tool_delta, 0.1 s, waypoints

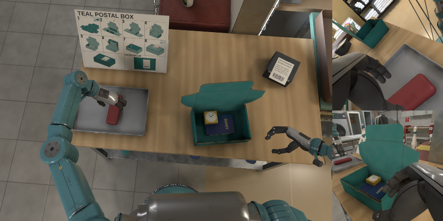R 412 1097 219, -69 70 -19, -34 -9 94, 39, tips 15 20 124, 21 74 125, 4 74 125. L -224 1168 397, 1 100 0, -99 1 14, 61, tips 15 -9 125, 21 -85 126, 4 -85 126. Base. Camera 1249, 0 95 31, 100 0 0

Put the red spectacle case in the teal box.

R500501500500499499501t500500500i500501500m500500500 L498507531500500499508t500504500i500496500m500496500 B500500500
